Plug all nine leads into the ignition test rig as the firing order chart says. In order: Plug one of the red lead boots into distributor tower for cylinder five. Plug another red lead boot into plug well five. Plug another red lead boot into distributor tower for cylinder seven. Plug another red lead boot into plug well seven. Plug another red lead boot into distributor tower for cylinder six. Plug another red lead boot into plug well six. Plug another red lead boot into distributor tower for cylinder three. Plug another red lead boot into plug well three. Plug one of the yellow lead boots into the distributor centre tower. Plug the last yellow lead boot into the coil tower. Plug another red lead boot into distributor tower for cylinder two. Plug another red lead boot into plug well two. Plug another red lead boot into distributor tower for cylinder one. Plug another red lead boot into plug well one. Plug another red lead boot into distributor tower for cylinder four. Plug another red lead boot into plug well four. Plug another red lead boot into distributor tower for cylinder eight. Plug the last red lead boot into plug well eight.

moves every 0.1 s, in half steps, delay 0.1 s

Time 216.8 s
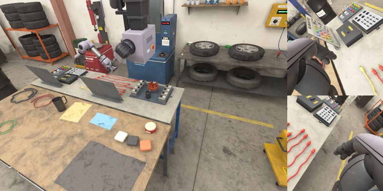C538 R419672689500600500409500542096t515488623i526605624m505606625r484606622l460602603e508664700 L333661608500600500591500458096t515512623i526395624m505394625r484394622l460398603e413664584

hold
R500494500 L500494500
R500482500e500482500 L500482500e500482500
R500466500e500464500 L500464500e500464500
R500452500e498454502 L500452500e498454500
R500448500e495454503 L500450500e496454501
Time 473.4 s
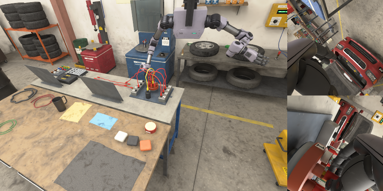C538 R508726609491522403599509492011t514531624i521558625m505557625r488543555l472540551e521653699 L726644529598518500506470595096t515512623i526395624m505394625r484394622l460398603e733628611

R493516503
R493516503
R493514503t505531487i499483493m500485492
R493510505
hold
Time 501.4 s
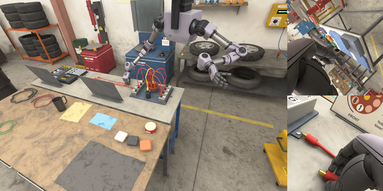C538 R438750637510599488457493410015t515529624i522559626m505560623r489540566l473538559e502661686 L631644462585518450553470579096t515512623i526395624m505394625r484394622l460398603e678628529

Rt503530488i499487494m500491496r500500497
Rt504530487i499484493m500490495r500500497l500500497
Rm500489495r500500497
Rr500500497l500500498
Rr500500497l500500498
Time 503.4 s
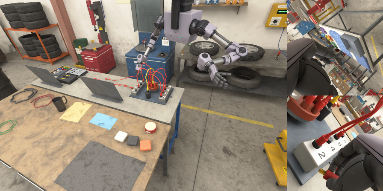C538 R477730644475595482501482402010t515534624i522559625m505559624r488543556l472540551e533641722 L631644462585518451553470579096t515512623i526395624m505394625r484394622l460398603e678628529

R592496484495478530500t502520493i499489496m500492496
R583498476495478532500
R577498471493478531500t503523491i499487495m500490495
R570498468491480531500t504526489i499486494m500489494
R559498469491480531500t504529488i499484494m500488494
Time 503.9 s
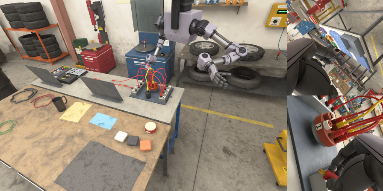C538 R499729638454584471526481405011t514534624i522559625m505559624r488543556l472540551e558643717 L631644462585518450553470579096t515512623i526395624m505394625r484394622l460398603e678628529

R557496468491480533500
R553496470491482533500t503526489i499486495m500490495
R551494473489482533500t503524490i499487495
R544490474489482533500t503521492i499488496m500491496
R540488478489484531500
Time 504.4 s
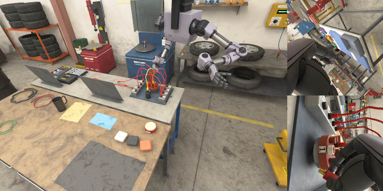C538 R512726629437564455546484413011t515534624i522559625m505559623r488544556l472540551e576644707 L631644462585518450553470579096t515512623i526395624m505394625r484394622l460398603e678628529

R540488478489484533500t502520493i499489496m500492496
R538486479489484533500
R533486481489484533500
R529484482487486532500
R527482482487486532500
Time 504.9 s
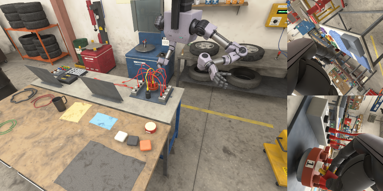C538 R522722623429539441561492421011t515534624i522560625m505559623r488544556l472540551e584644701 L631644462585518450553470579096t515512623i526395624m505394625r484394622l460398603e678628529

R522482477489484533500
R512486472489486531500
R486494459490490523500
R463506448496494514500
R457512451499496506500
